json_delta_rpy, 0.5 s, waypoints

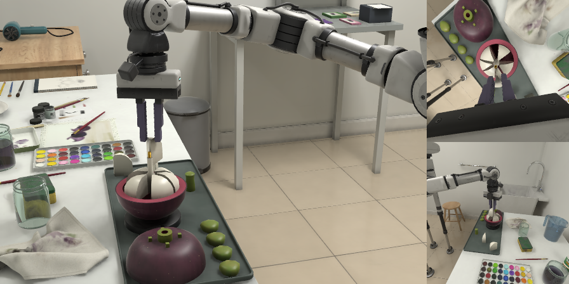R 791 -3 175, 1 10 -99, 99 -11 0, 16. Camera 694 1032 568, -2 -93 -37, -100 2 -1

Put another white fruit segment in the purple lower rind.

{"arm": {"position": {"x": 0.0, "y": 0.1, "z": -36.7}, "rotation": {"roll": 0.0, "pitch": 0.0, "yaw": -0.1}, "grip": 0.12}}
